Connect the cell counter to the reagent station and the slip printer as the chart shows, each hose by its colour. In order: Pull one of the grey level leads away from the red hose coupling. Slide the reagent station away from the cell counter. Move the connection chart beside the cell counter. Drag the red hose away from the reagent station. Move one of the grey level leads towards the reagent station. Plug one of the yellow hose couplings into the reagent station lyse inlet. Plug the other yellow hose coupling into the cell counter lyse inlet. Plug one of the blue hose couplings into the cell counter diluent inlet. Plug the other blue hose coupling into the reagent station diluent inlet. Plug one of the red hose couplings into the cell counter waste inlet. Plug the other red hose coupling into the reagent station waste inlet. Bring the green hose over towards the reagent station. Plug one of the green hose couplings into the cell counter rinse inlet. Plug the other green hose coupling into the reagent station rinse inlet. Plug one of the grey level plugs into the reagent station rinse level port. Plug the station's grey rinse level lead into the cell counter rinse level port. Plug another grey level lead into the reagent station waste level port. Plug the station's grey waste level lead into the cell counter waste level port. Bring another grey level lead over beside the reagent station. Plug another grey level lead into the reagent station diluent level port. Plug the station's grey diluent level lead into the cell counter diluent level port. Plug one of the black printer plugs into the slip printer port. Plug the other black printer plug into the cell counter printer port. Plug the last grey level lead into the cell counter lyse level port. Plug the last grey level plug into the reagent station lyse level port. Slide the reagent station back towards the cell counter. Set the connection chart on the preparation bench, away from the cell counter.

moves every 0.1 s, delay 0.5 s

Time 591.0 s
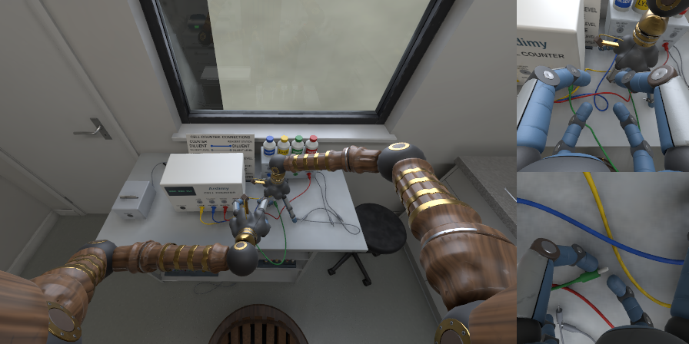C551 R520729390500600500580500560024t500478662i646500658m500522663r354500657e595603341 L495677348506556582563434541056t500538679i538500679m500462679r462500679e388651291 E500550

Rt500506500m500494500
Rt500502498i499500500m500496497r501500501
Rt500505494i495500504m501490491r506500505
Ri492500506r508500506
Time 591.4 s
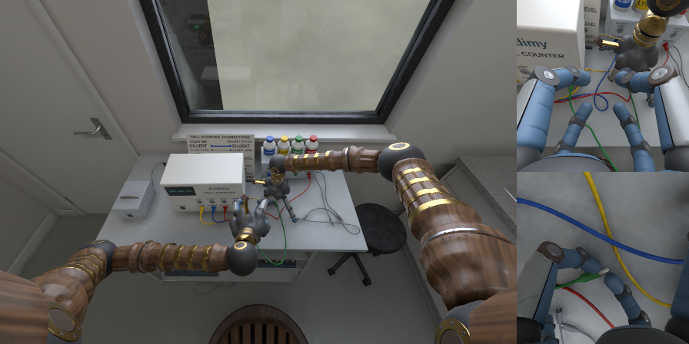C551 R520729390500600500580500560011t500485663i646500658m500516663r354500657e595603341 L495677348506556582563434541056t500538679i538500679m500462679r462500679e388651291 E500550

Rt500503497i492500506m500496496r508500506
Rt500504498i492500506m500494497r508500506
Rt500505498i492500506m500493496r508500506
Rt500505497i492500505m500492495r508500505
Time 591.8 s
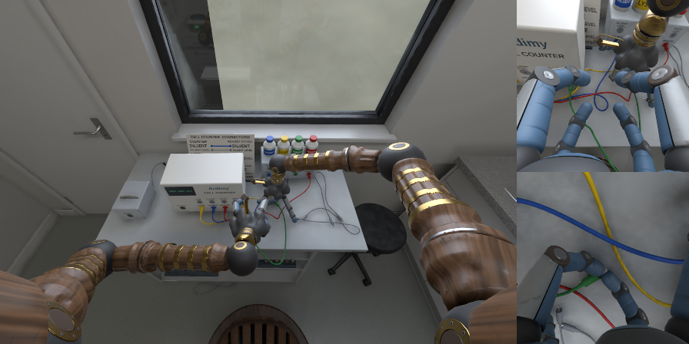C551 R520728390500600500580500560001t500490663i645500658m499511662r354500658e595603341 L495677348506556582563434541056t500538679i538500679m500462679r462500679e388651291 E500550

R500497499t500506496i492500505r508500505
R500495499t500507495i492500505m500490492r508500505
R500492499i493500504m499489492r507500504
R500487499i493500504r507500504
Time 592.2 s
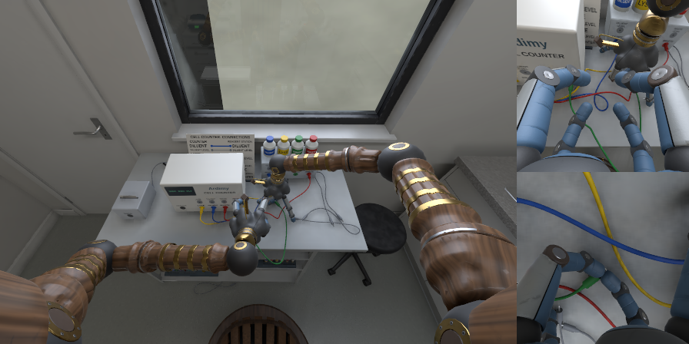C551 R520729390500600500580500560000t500490661i636500665m500510661r364500665e595603341 L495677348506556582563434541056t500538679i538500679m500462679r462500679e388651291 E500550

R501481499t500506496i492500504m499491494r507500504
R501479499r506500503
R500486500t500506495i494500503r506500503
Ri496500502r505500503e496496503
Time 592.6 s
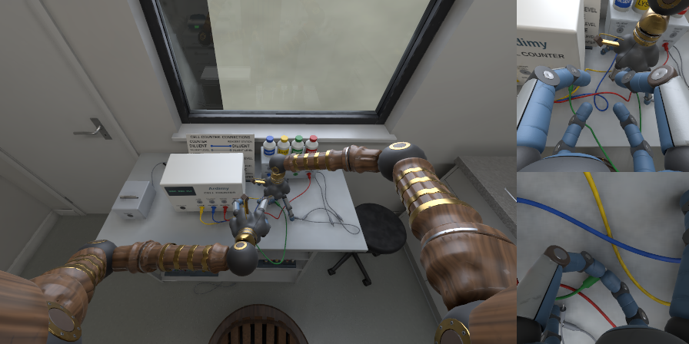C551 R520727390500600500580500560000t500491662i627500671m500510662r372500670e596602341 L495677348506556582563434541056t500538679i538500679m500462679r462500679e388651291 E500550

hold
R500499499
hold
R500497498t500507494m500490492r501500500
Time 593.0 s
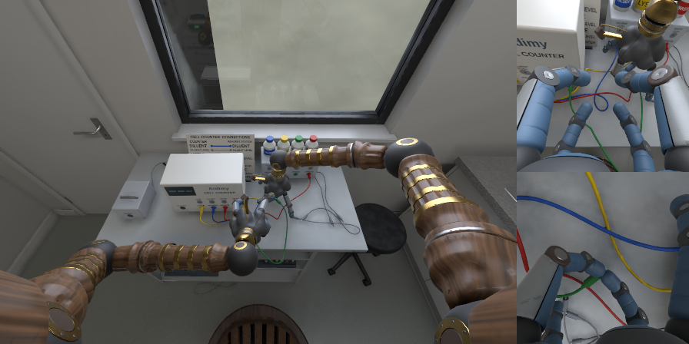C551 R521720390499600500580500560000t500491662i619500675m500510662r380500674e599598341 L495677348506556582563434540056t500538679i538500679m500462679r462500679e388651291 E500550

R500487495m500489491
R501476491t500508494m500488491
R504468488501502504500
R508465487501506508500t500509493m500487490e537484487
